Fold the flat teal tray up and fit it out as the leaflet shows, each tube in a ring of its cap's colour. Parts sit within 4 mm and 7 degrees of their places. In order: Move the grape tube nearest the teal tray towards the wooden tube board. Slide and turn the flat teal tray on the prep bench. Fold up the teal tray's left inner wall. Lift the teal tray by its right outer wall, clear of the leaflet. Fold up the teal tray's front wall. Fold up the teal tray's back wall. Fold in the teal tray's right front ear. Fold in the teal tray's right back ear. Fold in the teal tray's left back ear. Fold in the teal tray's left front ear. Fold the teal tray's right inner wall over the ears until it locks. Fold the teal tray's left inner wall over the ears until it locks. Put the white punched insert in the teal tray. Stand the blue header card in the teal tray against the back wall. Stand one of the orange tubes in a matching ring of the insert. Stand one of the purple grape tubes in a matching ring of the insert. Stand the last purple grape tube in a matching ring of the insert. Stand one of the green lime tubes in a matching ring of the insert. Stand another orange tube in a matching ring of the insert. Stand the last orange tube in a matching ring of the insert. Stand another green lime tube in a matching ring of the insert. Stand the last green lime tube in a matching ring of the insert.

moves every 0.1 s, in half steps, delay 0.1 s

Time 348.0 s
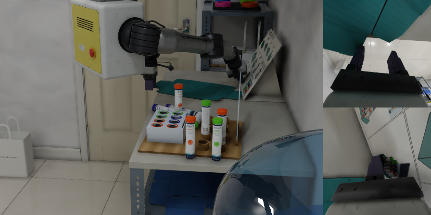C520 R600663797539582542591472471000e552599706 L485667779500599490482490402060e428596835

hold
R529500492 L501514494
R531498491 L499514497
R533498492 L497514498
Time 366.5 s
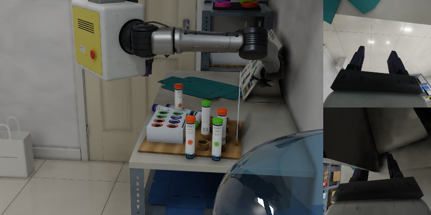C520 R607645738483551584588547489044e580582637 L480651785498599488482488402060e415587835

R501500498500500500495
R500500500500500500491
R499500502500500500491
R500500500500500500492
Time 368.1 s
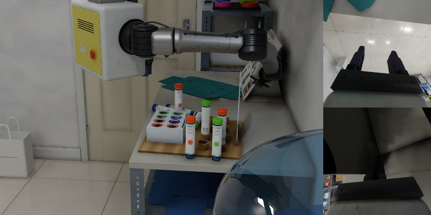C520 R606646738482550585586550490003e579583636 L480652785498599488482488402060e415587835

R511496497498500496500
R511490497500500500500
R509486496499502502500
R508484498500502504500
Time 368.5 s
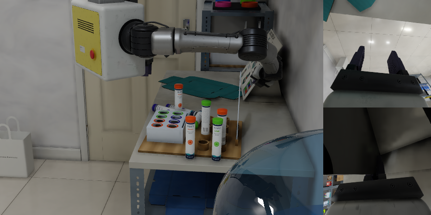C520 R606645738480549585585551490003e580582637 L480652785498599488482488402060e415587835

R506486499500500507500
R503488499502500508500
R497488501502500508500
R496488500501500510500
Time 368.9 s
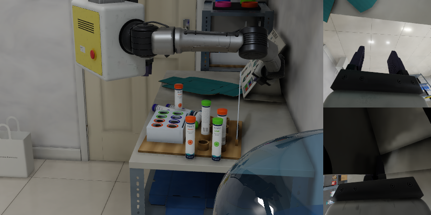C520 R607642737478548585582556490003e580581637 L480651785498599488482488402060e415587835

R496488500503500511500
R496490500503500511500
R494490501502498508500
R492490502502500508500
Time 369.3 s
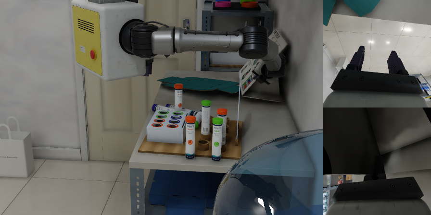C520 R606640737475546585578561490003e580581636 L480652785498599488482488402060e415587835

R492492502502500508500
R490492501502498508500
R492492502502498508500
R492492502502498508500
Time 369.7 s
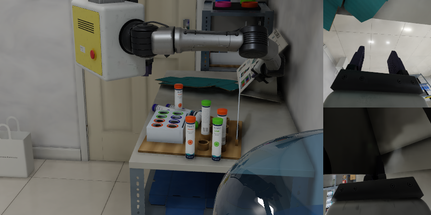C520 R604639738473544586575566491003e580580636 L480652785498599488482488402060e415587835

R490494501502498508500
R490494501502500508500
R493492500501500510500
R493492500501498510500
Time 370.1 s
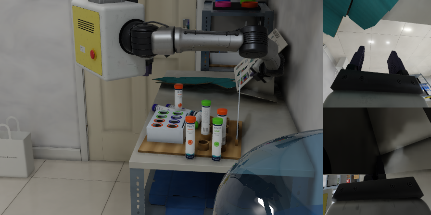C520 R602637738470541586571569491003e579580636 L480652785498599488482488402060e415587835

R490494501501498510500
R490494501502500508500
R490494501501500510500
R490492501501498510500
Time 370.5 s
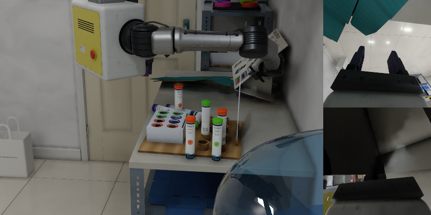C520 R600636738468539586567574492003e579580635 L480652785498599488482488402060e415587835

R492492502501500510500
R493494500501500510500
R491494499501498510500
R490494501501498510500
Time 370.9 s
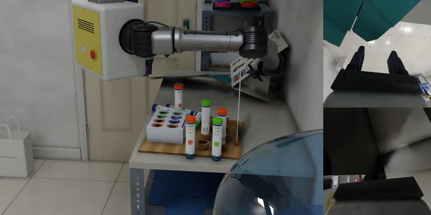C520 R599635738466536587563578492003e579580635 L480652785498599488482488402060e415587835

hold
hold
hold
hold
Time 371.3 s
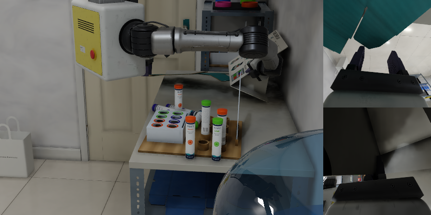C520 R598634739464535587560579493003e579580635 L480652785498599488482488402060e415587835

hold
hold
hold
hold
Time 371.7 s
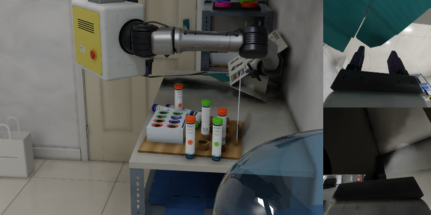C520 R598634739464535587560579493003e579580635 L480652785498599488482488402060e415587835

hold
hold
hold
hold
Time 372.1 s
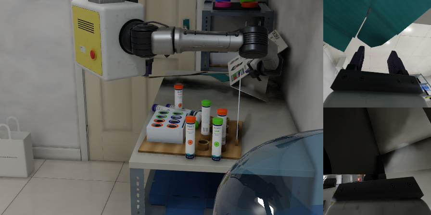C520 R598634739464535587560579493003e579580635 L480652785498599488482488402060e415587835

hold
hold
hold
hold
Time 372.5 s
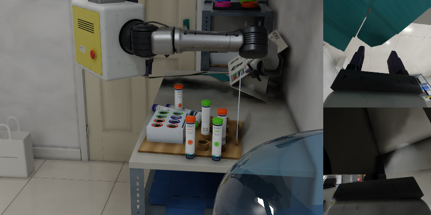C520 R598634739464535587560579493003e579580635 L480652785498599488482488402060e415587835

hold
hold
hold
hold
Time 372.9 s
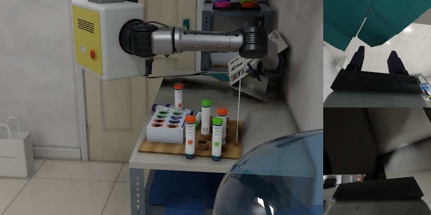C520 R598634739464535586560579493003e579580635 L480652785498599488482488402060e415587835

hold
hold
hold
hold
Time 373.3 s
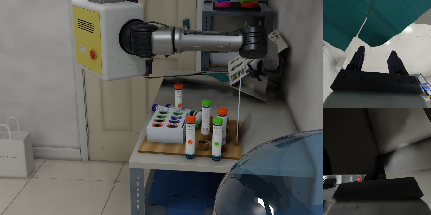C520 R598634739464535587561579493003e579580635 L480652785498599488482488402060e415587835

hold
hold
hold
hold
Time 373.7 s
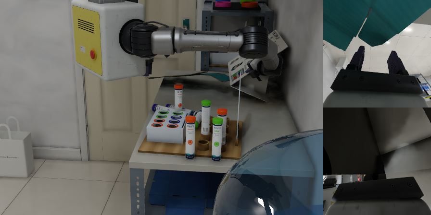C520 R598634739464535587560579493003e579580635 L480652785498599488482488402060e415587835

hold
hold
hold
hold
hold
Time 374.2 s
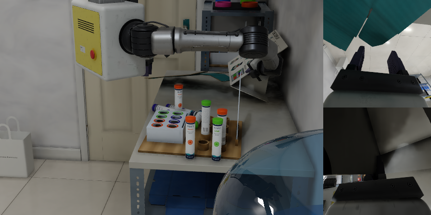C520 R598634739464535587561579493003e579580635 L480652785498599488482488402060e415587835

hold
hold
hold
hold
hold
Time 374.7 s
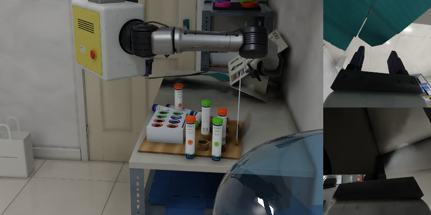C520 R598634739464535587560579493003e579580635 L480652785498599488482488402060e415587835

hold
R508504503499500494500 L502480501
R514510504498500487500 L504464505
R517512506498500485500 L515470521500506500500
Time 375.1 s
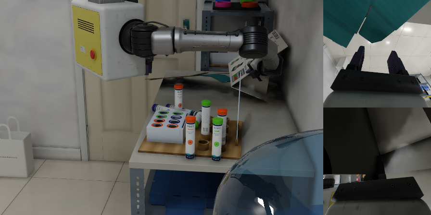C520 R599635739465537586564576493003e580580636 L480648786498599488482488402060e414586836

R519512507498502485500 L526486535500510500500
R519512507497504486500 L531496541500512500500
R520512505497504486500 L533502542500512500500
R518512504497502486500 L533504542500512500500
